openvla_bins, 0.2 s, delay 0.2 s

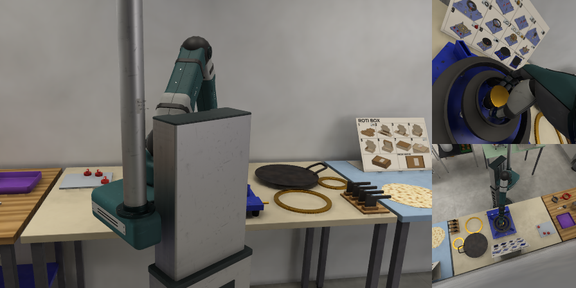R -11 120 1621, -3 97 26, 27 -24 93, 56, tips 15 9 125, 24 81 126, 6 80 125. Base. Camera 1464, 3 -97 -26

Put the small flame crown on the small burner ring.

128 126 127 128 128 128 196 128 128 128 128 128 128 128 128 128 128 128 128
